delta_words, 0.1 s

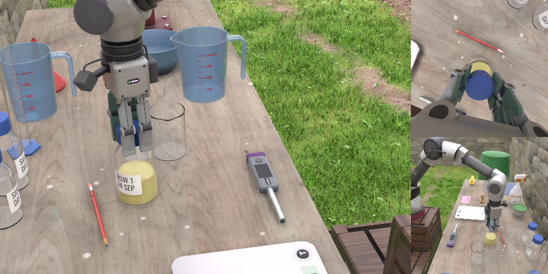R -138 484 805, -1 100 0, -42 -1 91, 44. Camera 608, -2 52 85, 100 3 0

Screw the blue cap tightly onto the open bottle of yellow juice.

R right 2 down 20 cw 5 close 18
